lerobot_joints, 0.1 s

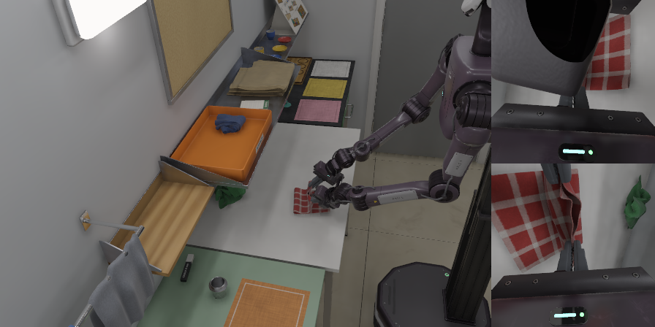R joints 22 8 -53 61 13 -43 -52, 594 -44 77, 64 1 -77, 76 10 64, 3. L joints 4 -4 -2 67 -26 -26 -72, 569 56 82, 61 -46 -65, -76 -10 -64, 2. Torso joints 943. Base. Camera 370 1442 1324, 27 -76 -59, -96 -27 -8
{"right_j1.pos": 21.8, "right_j2.pos": 8.1, "right_j3.pos": -52.9, "right_j4.pos": 61.4, "right_j5.pos": 12.7, "right_j6.pos": -42.5, "right_j7.pos": -52.0, "right_grip.pos": 2, "left_j1.pos": 4.5, "left_j2.pos": -3.6, "left_j3.pos": -1.8, "left_j4.pos": 67.0, "left_j5.pos": -26.4, "left_j6.pos": -26.0, "left_j7.pos": -72.0, "left_grip.pos": 2, "t1.pos": 943.3, "forward.pos": 0.0, "left.pos": 0.0, "turn_left.pos": 0.0}

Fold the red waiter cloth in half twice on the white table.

{"right_j1.pos": 20.3, "right_j2.pos": 8.6, "right_j3.pos": -54.8, "right_j4.pos": 60.9, "right_j5.pos": 15.6, "right_j6.pos": -39.4, "right_j7.pos": -51.7, "right_grip.pos": 0, "left_j1.pos": 2.8, "left_j2.pos": -3.5, "left_j3.pos": -2.4, "left_j4.pos": 65.8, "left_j5.pos": -25.5, "left_j6.pos": -21.7, "left_j7.pos": -73.7, "left_grip.pos": 0, "t1.pos": 943.3, "forward.pos": 0.1, "left.pos": 0.0, "turn_left.pos": 0.0}
